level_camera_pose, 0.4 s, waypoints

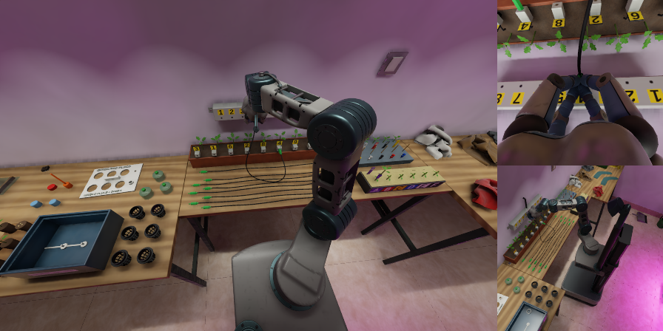R 26 434 654, -1 80 60, -71 -42 56, 0, tips 0 -12 160, 14 0 160, 0 5 157, -10 0 159. Base. Head -8 50. Camera 726, 0 77 64, 100 0 0
R506608414499580560429458556000t500500500i500500500m500500500r500500500 B500500500 E500500

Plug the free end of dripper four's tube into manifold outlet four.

R506609416t500528482i460500472m500468476r535500474
